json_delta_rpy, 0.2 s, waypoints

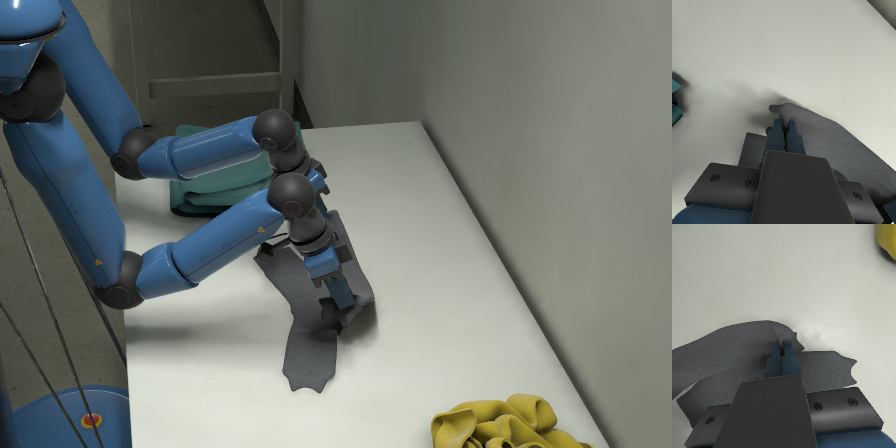R 548 -299 912, 40 -4 -91, -13 -99 -1, 4. L 557 -60 912, 40 8 -91, 40 -91 10, 8. Base. Camera 202 -1587 1965, 20 80 -56, 97 -22 4

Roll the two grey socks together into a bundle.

{"right": {"position": {"x": -18.3, "y": -15.9, "z": -4.3}, "rotation": {"roll": -0.1, "pitch": 0.1, "yaw": -0.1}, "grip": 0.03}, "left": {"position": {"x": -18.3, "y": -15.9, "z": -4.3}, "rotation": {"roll": -0.1, "pitch": 0.1, "yaw": 0.0}, "grip": 0.09}}
